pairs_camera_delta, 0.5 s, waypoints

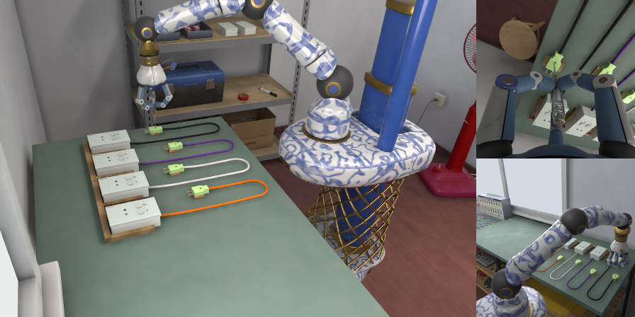R -270 -166 1329, -3 83 56, 34 54 -77, 7, tips 0 -9 130, 10 5 131, -11 8 130. Base. Camera 686, 5 -84 -54

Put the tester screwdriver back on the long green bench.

position x=+0 y=+0 z=+0 rotation rx=+0.3 ry=-0.5 rz=-1.0 grip=+13 thumb thumb_x=-2 thumb_y=+17 thumb_z=-14 index index_x=-32 index_y=-11 index_z=-34 middle middle_x=+32 middle_y=-17 middle_z=-43 | base forward=+0 left=+0 turn_left=+0.0
